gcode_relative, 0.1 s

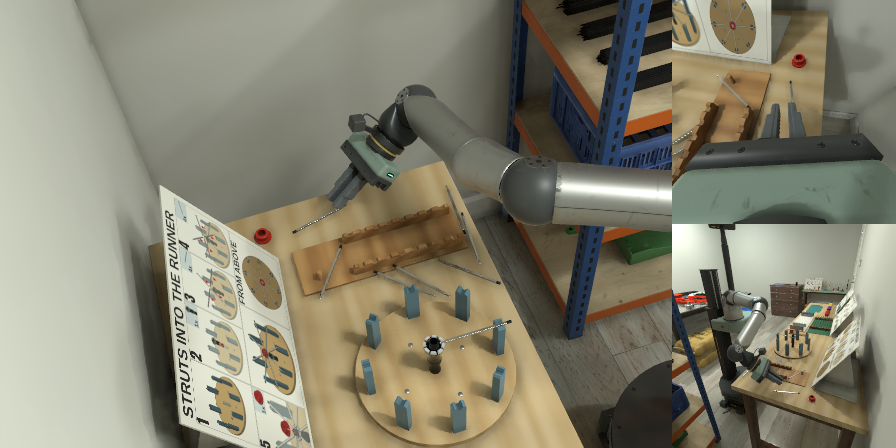R 630 -453 52, 78 19 -60, 23 -97 -1, 11. Base. Camera 782 581 1313, -8 -61 -79, -96 27 -11

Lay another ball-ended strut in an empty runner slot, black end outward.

G91 G1 X1.3 Y-2.8 Z-2.1 A-0.1 B0.1 C0.1 S11.1
